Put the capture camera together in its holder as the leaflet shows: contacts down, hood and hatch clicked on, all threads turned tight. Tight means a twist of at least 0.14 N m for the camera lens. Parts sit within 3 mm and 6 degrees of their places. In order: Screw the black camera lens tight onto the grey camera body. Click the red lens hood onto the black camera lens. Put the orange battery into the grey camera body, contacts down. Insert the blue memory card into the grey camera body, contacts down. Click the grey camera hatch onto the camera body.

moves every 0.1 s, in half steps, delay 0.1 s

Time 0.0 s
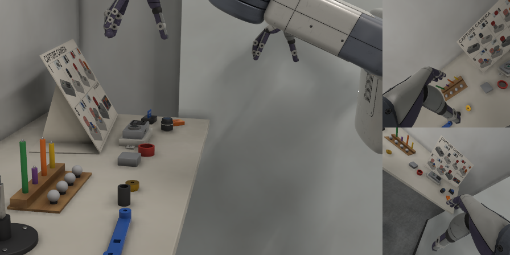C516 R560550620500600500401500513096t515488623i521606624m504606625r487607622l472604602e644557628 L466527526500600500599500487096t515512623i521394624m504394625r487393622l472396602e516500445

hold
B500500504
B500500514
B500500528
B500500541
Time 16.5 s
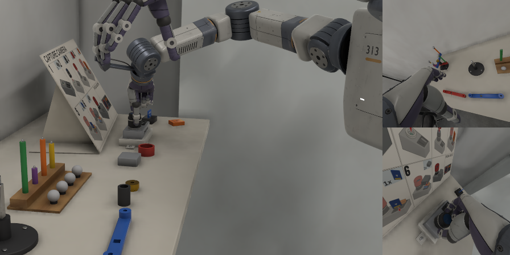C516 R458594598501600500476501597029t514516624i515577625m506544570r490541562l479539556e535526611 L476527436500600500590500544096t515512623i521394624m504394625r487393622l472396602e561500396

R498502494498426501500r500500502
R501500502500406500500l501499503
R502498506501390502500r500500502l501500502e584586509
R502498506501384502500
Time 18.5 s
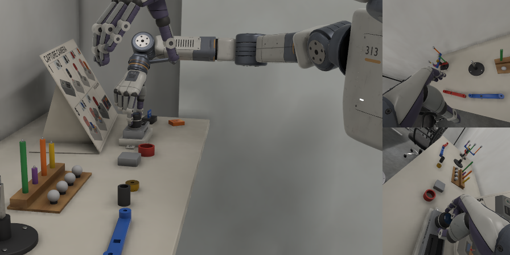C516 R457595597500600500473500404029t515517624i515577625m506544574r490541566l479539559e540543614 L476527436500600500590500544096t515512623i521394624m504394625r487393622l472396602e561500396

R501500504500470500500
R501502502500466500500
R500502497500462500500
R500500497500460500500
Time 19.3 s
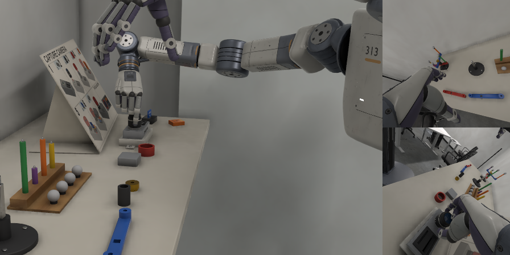C516 R457595597500600500519500402028t515517624i515577625m506544574r490541566l479539559e526550603 L476527436500600500590500544096t515512623i521394624m504394625r487393622l472396602e561500396

R499498498500464500500t500504500i500495500
Rt500504500i500495500
Rt500501500i500498500
Rt500508499i501491498m500500499r500500499l500500499
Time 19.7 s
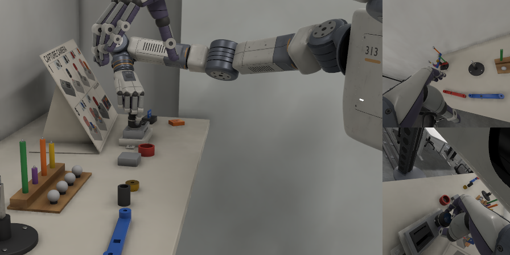C516 R457594597500600500541500409022t515521624i515572626m506544574r490541566l479539559e520550597 L476527436500600500590500544096t515512623i521394624m504394625r487393622l472396602e561500396

R501500502500500500500t501515497i502484496m500500497r500500497l500500497
R500500500t501518496i502481495e501490504
Rt501519495i502480495m500500497r500500497e504482507
Rm500500497r500500497l501501498e504478510
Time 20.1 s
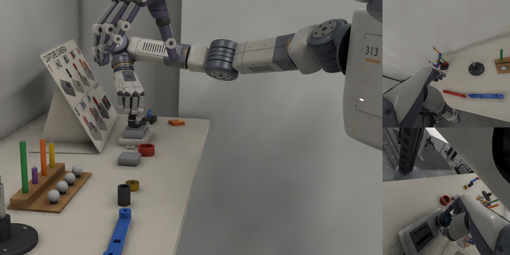C516 R457594597500600500541500409020t515523624i515571625m506544571r490541563l479539557e520550597 L476527436500600500590500544096t515512623i521394624m504394625r487393622l472396602e561500396

Rm500500497l501501498
Rm500500497r500500497l501501498e501482507
Rm500500497l500500498e504476507
Rm500500497r500501497l500500498
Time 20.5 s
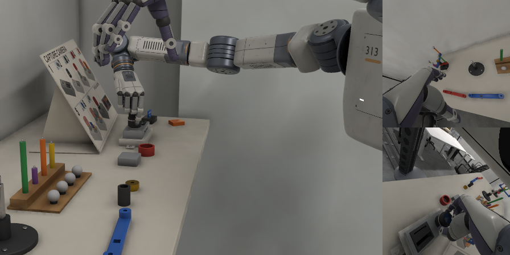C516 R457594597500600500541500409019t515523624i515571625m506544568r490541560l479540555e520546598 L476527436500600500590500544096t515512623i521394624m504394625r487393622l472396602e561500396

Re501482504
Rm500500497r500501498l500501498e501480504
hold
Rm500501498r500501498e500480503
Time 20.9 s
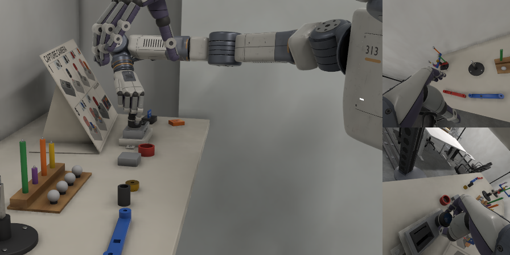C516 R457594597500600500541500409019t515523624i514571625m506544565r490541558l479540552e521542600 L476527436500600500590500544096t515512623i521394624m504394625r487393622l472396602e561500396

hold
R500500500500510500500e511482509
R500500500500534500500e531484529
R501500502500564500500
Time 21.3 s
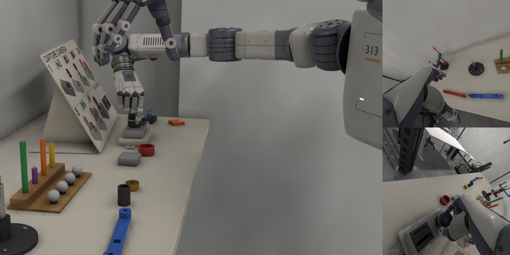C516 R457594597500600500539500408020t515523624i514571625m506545563r490542556l478541551e521539600 L476527436500600500590500544096t515512623i521394624m504394625r487393622l472396602e561500396

R501500502500592500500
R501500502500612500500
R501500502500620500500
R501500502498618501500e604448553
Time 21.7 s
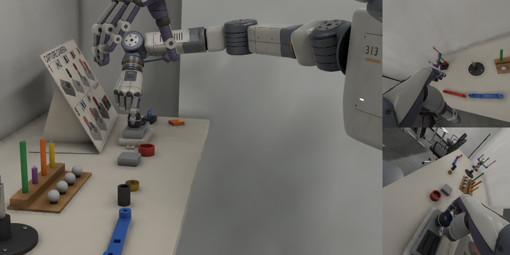C516 R457594597501600500486501401020t514523624i515571625m506545563r490542556l478541551e535533612 L476527436500600500590500544096t515512623i521394624m504394625r487393622l472396602e561500396

R501500502500610503500
R501500502501602502500
R501500502501586502500
R500500500500574500500
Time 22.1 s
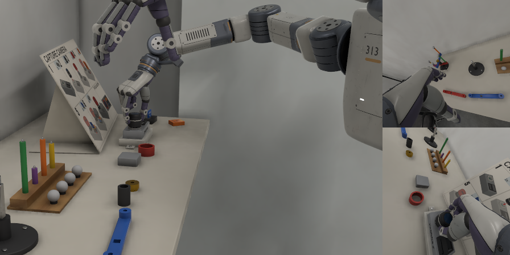C516 R457594597501600500423501437020t514523624i515571625m506545563r490542556l478541551e552524619 L476527436500600500590500544096t515512623i521394624m504394625r487393622l472396602e561500396

R500500500500566500500
R500500500500564500500
R500500500501562502500
R500500500503562500500e499494498
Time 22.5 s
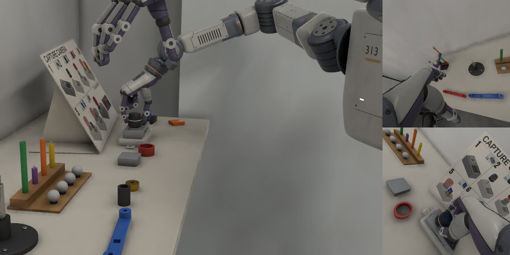C516 R457595597501600499402500479020t514523624i515571625m506545563r490542556l478541551e556517619 L476527436500600500590500544096t515512623i521394624m504394625r487393622l472396602e561500396

R500500500502562499500e497518503
R500502500502572499500e494540505
R500502500502592499500
R500500500503610500500
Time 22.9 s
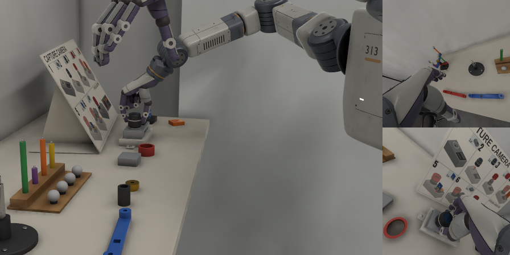C516 R457595597501600499402501522020t514523624i515571625m506545563r490542556l478541551e555519620 L476527436500600500590500544096t515512623i521394624m504394625r487393622l472396602e561500396

R498500501503620500500
R498500501502622499500
R498500501502622499500
R500500500502622499500
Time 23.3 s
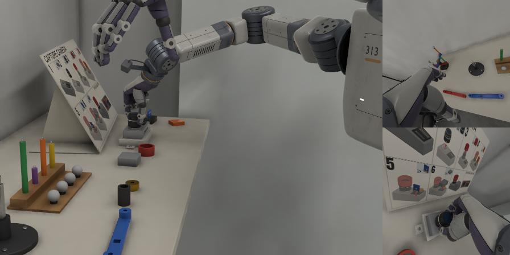C516 R457595597499600499444501583020t514523624i515571625m506545563r490542556l478541551e544528616 L476527436500600500590500544096t515512623i521394624m504394625r487393622l472396602e561500396

R500500500503622497500e412556441
R500500500502614496500t502512498i502489498
R500500500500590497500t500502500i500498500
R502500499500552497500t500499500i500502500
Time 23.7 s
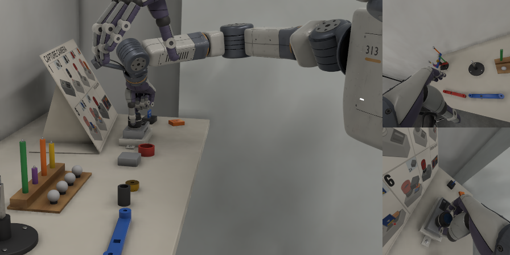C516 R457595597499600500520500598020t514522624i515570625m506545563r490542556l478541551e528538606 L476527436500600500590500544096t515512623i521394624m504394625r487393622l472396602e561500396

R502500499500498500500t500497500i499504500
R500500500500450500500t501495500i500506500m500500502r500499501l500499501
R501500502500412500500t501495500i500506500m500499506r500497503l500499504
R500500500500390500500t501497500i501503500m500498507r500499506l500499503
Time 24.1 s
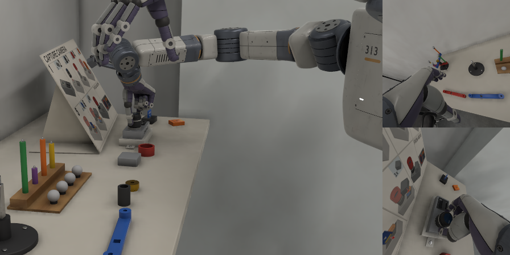C516 R457595597500600500528500596026t514519624i514574626m506545563r490542556l478541551e526539605 L475527436500600500590500544096t515512623i521394624m504394625r487393622l472396602e561500396

R502500499500380500500m500499507r500499505l501499506
R500498500500378500500i500499500m500500506
R500498500500378500500t500501500r500500502l500499504e589444545
R500498500498380501500r500500502l500500502
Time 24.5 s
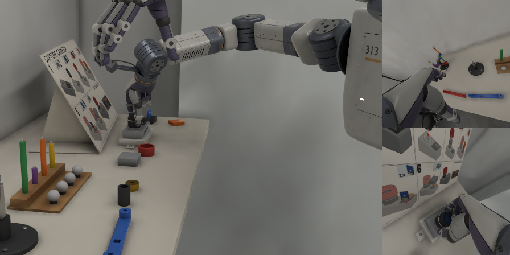C516 R457595597501600500454500589029t515516624i515578626m506543572r491540562l479539557e540530615 L476527436500600500590500544096t515512623i521394624m504394625r487393622l472396602e561500396

R502500499498384501500m500500501
R503500500498392501500r500500502
R500500500498408501500r500500502e531460505
R497498503498424501500
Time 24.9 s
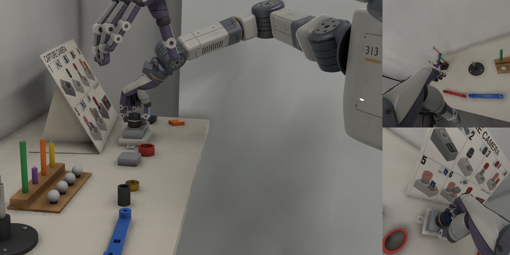C516 R458595597501600501405501531028t515517624i515577626m506543574r491540564l479539559e554521620 L476527436500600500590500544096t515512623i521394624m504394625r487393622l472396602e561500396

R497498503498434501500
R497498503498434501500
R500500503498436501500
R498498501498434501500
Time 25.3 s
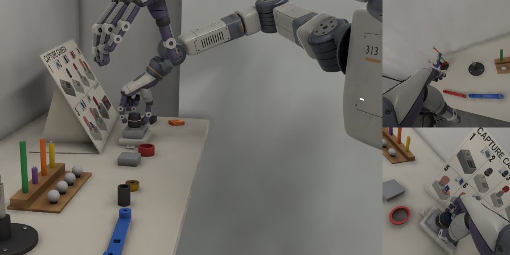C516 R458595597501600500401501484028t515517624i515577626m506543574r491540566l479539559e556518620 L476527436500600500590500544096t515512623i521394624m504394625r487393622l472396602e561500396

R499500498500434500500
R499500498500424500500
R500502497500412500500
R499500498498398501500
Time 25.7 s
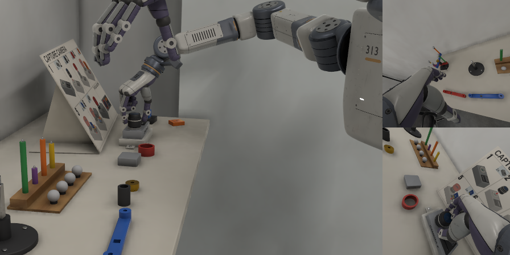C516 R457595597501600500418501443028t515517624i515577626m506543574r491540566l479539559e553524620 L476527436500600500590500544096t515512623i521394624m504394625r487393622l472396602e561500396

R499500498500388500500
R500500500500382500500
R499500498500380500500
R500502500500388500500t500505500i500494500
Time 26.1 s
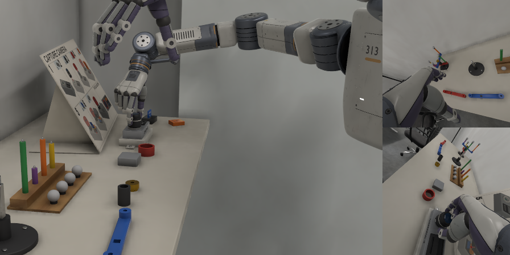C516 R457594597500600500476500403028t515517624i515577626m506543574r491540566l479539559e538532613 L476527436500600500590500544096t515512623i521394624m504394625r487393622l472396602e561500396

R502500499502410499500
R503500500503440497500i500494500
R501500502503470497500t500501500i500493500
Ri500497500
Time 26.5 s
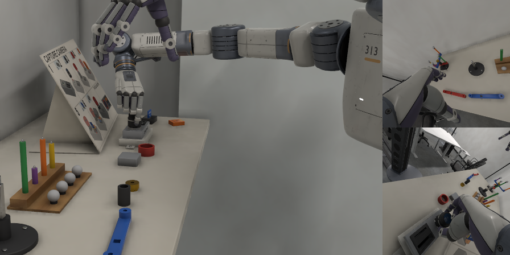C516 R457594597500600499539499408022t515520624i515572626m506543574r491540566l479539559e521538600 L476527436500600500590500544096t515512623i521394624m504394625r487393622l472396602e561500396

R500502500502498499500t500508499i501491498m500500499r499500499l500500499
Rt501516497i502485496m500500497r500500497l500500497
R500502503500502500500t501520495i503481494l501500497
R500500503500520500500m500500497r500500497
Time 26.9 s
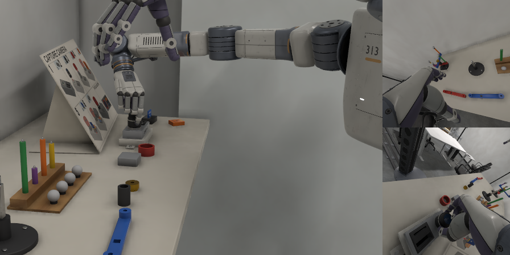C516 R457595597500600500541499409021t515521624i515570626m506543573r490540565l479539558e520538600 L476527436500600500590500544096t515512623i521394624m504394625r487393622l472396602e561500396

R500500503501544502500t501520495i502480494m500500497r500500497l501501498
R498500501501578502500i502480495m500500497l500500498
R501500502500602500500m500500497r500500497l500500498
R501500502500618500500m500500497r500500497l500500498
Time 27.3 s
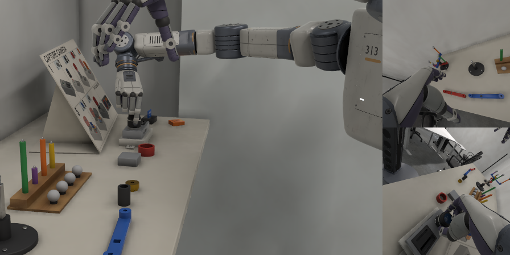C516 R457595597500600500516500401019t515522624i514570625m506543569r490540561l479540555e527537606 L476527436500600500590500544096t515512623i521394624m504394625r487393622l472396602e561500396

R501500502500622500500e608446563
R501500502498616501500m500500497r500501498l500501498
R501502502500608503500
R500502503501596502500
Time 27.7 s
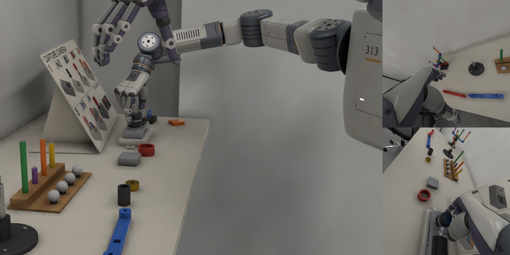C516 R457595597501600500443501418019t514522624i514570626m506544566r491540558l479540553e547528617 L476527436500600500590500544096t515512623i521394624m504394625r487393622l472396602e561500396

R500500503501582502500m500501498r499501499l500501499
R500502503500572500500
R501502502500564500500
R501500502500562500500r500501499
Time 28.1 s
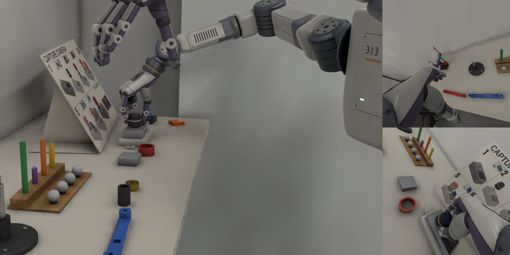C516 R457595597501600500407501462020t515523624i514570626m506544563r490541557l478541552e555520620 L476527436500600500590500544096t515512623i521394624m504394625r487393622l472396602e561500396

R503502500500562500500
R501502502500562500500e496498498
R501502502500564500500e498524504
R501502502500576500500e486540502
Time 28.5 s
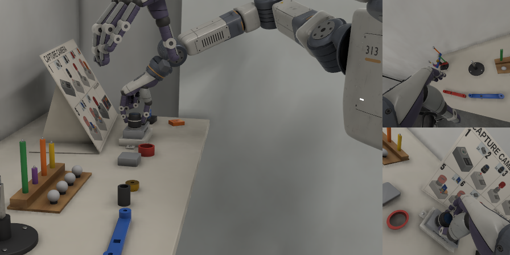C516 R457595597500600500400500503020t515523624i514570626m506545563r490542556l478541551e555515619 L476527436500600500590500544096t515512623i521394624m504394625r487393622l472396602e561500396

R500502500502598499500
R498502501502614499500
R500502500500622500500
R501502502500622500500
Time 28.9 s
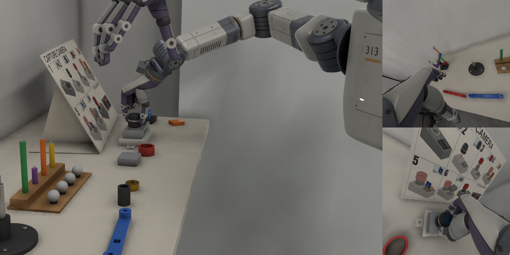C516 R457595597500600500419500559020t515523624i515570626m506545563r490542556l478541551e549523618 L476527436500600500590500544096t515512623i521394624m504394625r487393622l472396602e561500396

R500502500502622499500
R500502500500620497500
R500502500500622497500t501518496i503481495r500501500e418554442
R502502499499606498500t501509498i502491498
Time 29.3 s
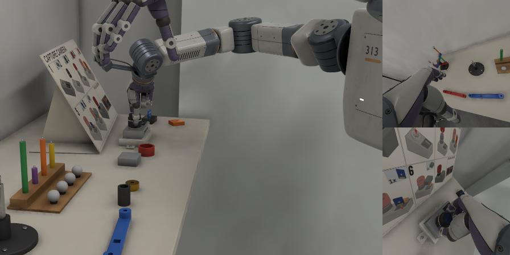C516 R457595597499600500487500599020t515522624i515570626m506545563r490542556l478541551e534535611 L476527436500600500590500544096t515512623i521394624m504394625r487393622l472396602e561500396

R502500499502580499500t501500500i500501500r500499500
R502502499502534499500t500498500i499502500r500499500
R500500500500484500500t500496500i499504500
R500500500499436498500t500494500i500507500m500499503r500499502l500499501
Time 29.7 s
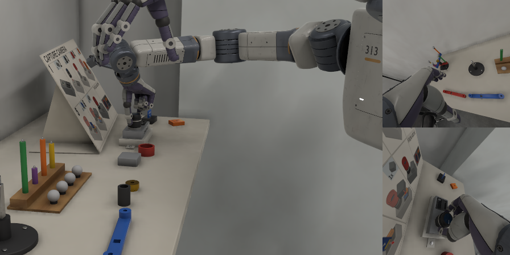C516 R457595597500600500540500591023t515520624i515572626m506545563r490542556l478541551e524541603 L475527436500600500590500544096t515512623i521394624m504394625r487393622l472396602e561500396

R501500502500402500500t500495500m500499507r500499504l501497503
R501500502500386500500t500499500i500503500m500498507l500498505
R500500500498380501500m500500506r500500506
R500500500497380500500i500499500m500500505r500500505l500500502
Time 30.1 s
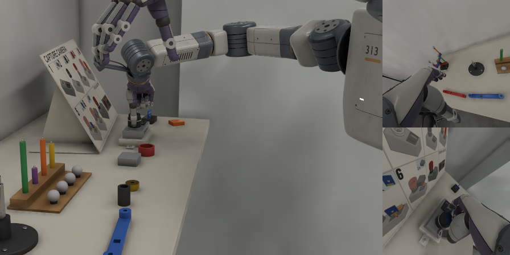C516 R457595597500600500486500599030t515515624i515578626m506543569r490540560l479539554e534535611 L476527436500600500590500544096t515512623i521394624m504394625r487393622l472396602e561500396

R502500499500378500500m500501504r500500504l501500502e585444540
R502498499498382501500
R502498499498384501500r500500502
R501498502497396500500l500500502e542452509
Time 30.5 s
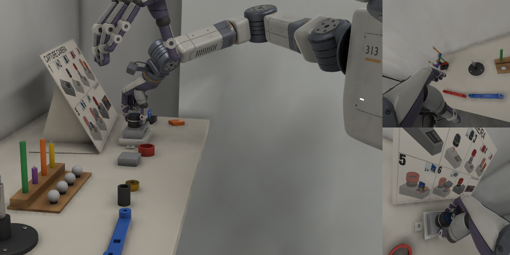C516 R457595597501600500419500559029t515517624i515577626m506543574r490540565l479539557e549524618 L476527436500600500590500544096t515512623i521394624m504394625r487393622l472396602e561500396

R498498501498414501500
R496498501497430503500e509470498
R497498500497436503500
R497498503498436501500
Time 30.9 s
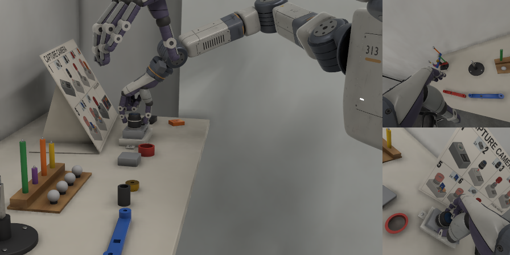C516 R458595597501600500400501502029t515517624i515577626m506544574r490540566l479539559e555517619 L476527436500600500590500544096t515512623i521394624m504394625r487393622l472396602e561500396

R500500503501436502500
R498500501500434500500
R500502500500432500500
R499500498498422501500
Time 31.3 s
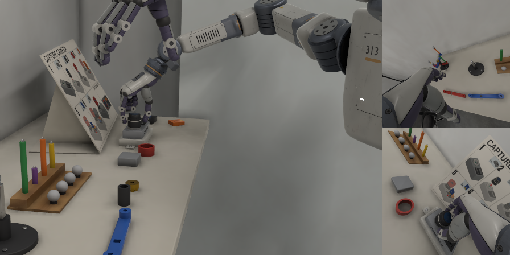C516 R457595597501600500410501456029t515517624i515577626m506544574r490540566l479539559e554522620 L476527436500600500590500544096t515512623i521394624m504394625r487393622l472396602e561500396

R500500497498410501500
R500500497500396500500
R499500498500388500500
R499500498500380500500
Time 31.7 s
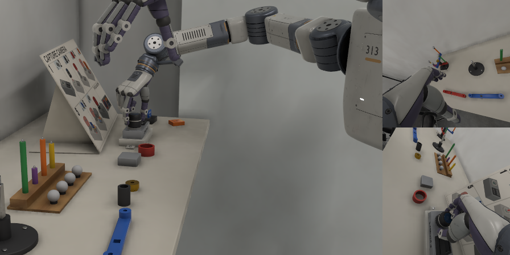C516 R457595597500600500452500412029t515517624i515577626m506544574r490540566l479539559e542530615 L476527436500600500590500544096t515512623i521394624m504394625r487393622l472396602e561500396

R500500500500378500500
R500502500500390500500t500505500i500493500
R502502499502414499500
R502500499503448497500i500493499
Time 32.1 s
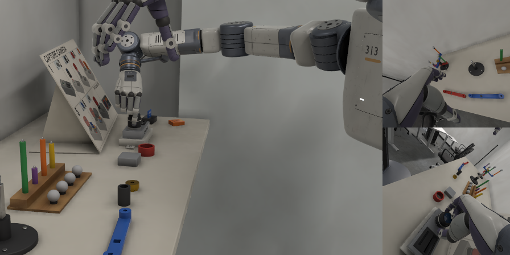C516 R457595597499600499518499402028t515517624i515576626m506544574r490540566l479539559e527537606 L476527436500600500590500544096t515512623i521394624m504394625r487393622l472396602e561500396

R501500502503476497500t500504500i500493499
R501500502502492499500i501494499
Rt501510498i502488498m500500498r500500497l500500498
Rt501517496i503481495m500500497l501500497
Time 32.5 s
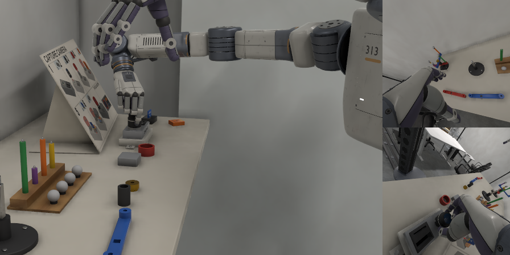C516 R457595597500600499541499409022t515521625i514571626m507544574r490540566l479539559e520539600 L476527436500600500590500544096t515512623i521394624m504394625r487393622l472396602e561500396

R500500503t501519496i503481495m500500497
Rt501519495i503480494m500500497r500500497l501501497
R500500503500514500500m500500497
R501500502500538500500m500500497r500500497l500500498
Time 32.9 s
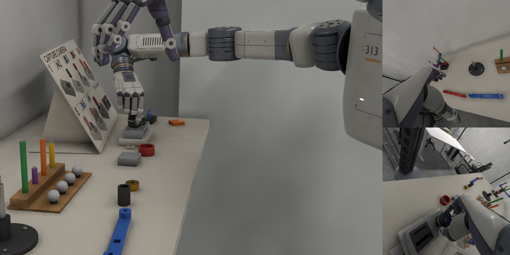C516 R457595597500600500541500409020t515522624i515570626m507544571r490540563l479539556e520539600 L476527436500600500590500544096t515512623i521394624m504394625r487393622l472396602e561500396

R501500502500568500500m500500497r500500497l500500498
R500500503501596502500
R500500503501614502500t503518496m500500497r500501497l500501498
R501500504500620500500e607442566
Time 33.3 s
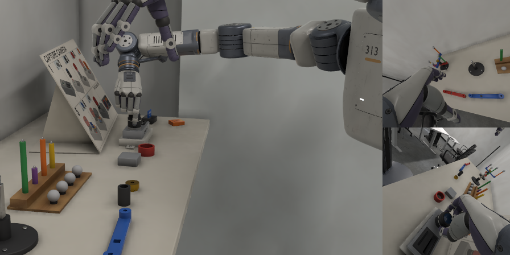C516 R457595597500600501494501400020t514522624i516570625m507544567r491540559l479540553e536533612 L476527436500600500590500544096t515512623i521394624m504394625r487393622l472396602e561500396

R503500503498606501500m500500497
R501500502498574501500m500501498r499501498l500501499
R501500502498546501500
R500500503498534501500
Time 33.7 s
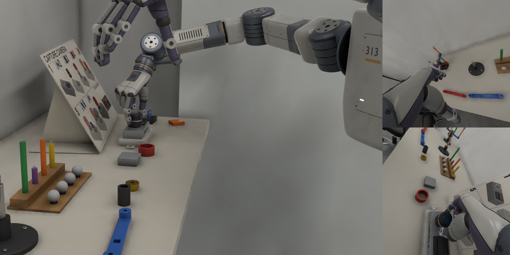C516 R457595597500600500440500420020t514522624i516570625m507544564r490541557l479541552e547527618 L476527436500600500590500544096t515512623i521394624m504394625r487393622l472396602e561500396

R501500502500532500500e523492509
R501500502500534500500t504518496m500500499r500502499
R501500502500534500500
R501500502500534500500
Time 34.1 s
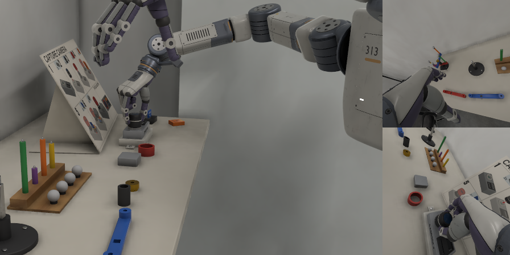C516 R457595597500600499424500435020t514522624i516570625m507545563r490542556l478541551e552525619 L476527436500600500590500544096t515512623i521394624m504394625r487393622l472396602e561500396

R501502502502544499500
R501502502502554499500
R501500502500560500500
R503500500500560500500e502456493
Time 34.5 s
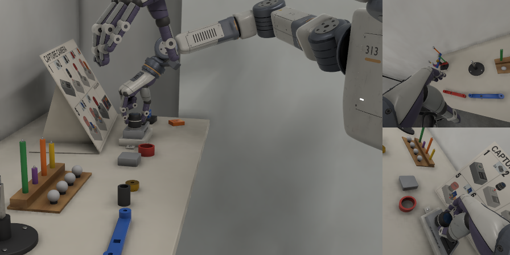C516 R457595597501600500409500459020t516522624i516570625m507545562r490543556l478541551e555520620 L476527436500600500590500544096t515512623i521394624m504394625r487393622l472396602e561500396

R503502500500562500500
R502502499502562499500e496484495
R502502499500562500500e500514503
R502502499500568500500e494538505
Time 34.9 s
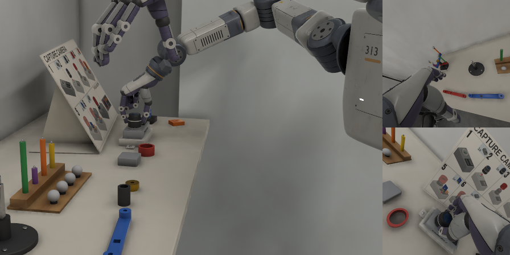C516 R457595597501600500400501504020t516522624i516570625m507545562r490543556l478541551e555515619 L476527436500600500590500544096t515512623i521394624m504394625r487393622l472396602e561500396

R503502500500588500500
R500502500502608499500
R500500500502620499500
R500500500502624499500
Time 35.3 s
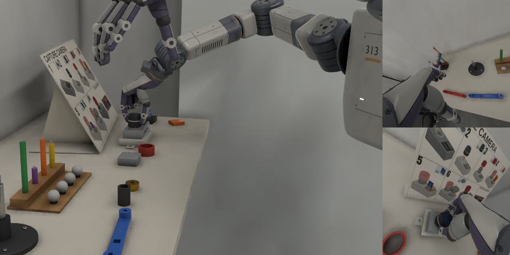C516 R457595598500600499414501552020t516522624i516570625m507545562r490543556l478541551e551521619 L476527436500600500590500544096t515512623i521394624m504394625r487393622l472396602e561500396

R500502500502622499500
R500502500502622499500
R502500499502620499500
R502500499500614497500t502513497i501488497e423552442
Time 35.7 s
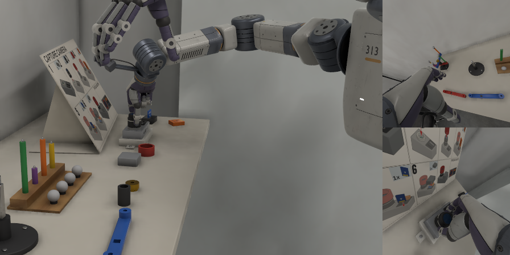C516 R457595598499600499479501598021t516521624i516568625m507545562r490543556l478541551e536533612 L476527436500600500590500544096t515512623i521394624m504394625r487393622l472396602e561500396

R500502497500592497500t500503500i500497500
R499500498500556497500t500499500i500502500e461512467
R500500500502504499500t501497500i500504500
R500500500502456499500t501496500i500505500
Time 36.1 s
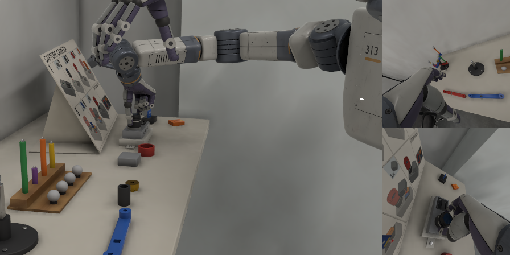C516 R457595597499600500540500592023t515520625i516570626m507545562r490543556l478541551e525541603 L476527436500600500590500544096t515512623i521394624m504394625r487393622l472396602e561500396

R501500502500414500500
R501500502499390498500i500503500m500499503r500498502l500499502
R501500502500382500500t499500500i500502500m500499506r500499504l501497503
R502500499500380500500t500501500i500502500r500498507l500498505
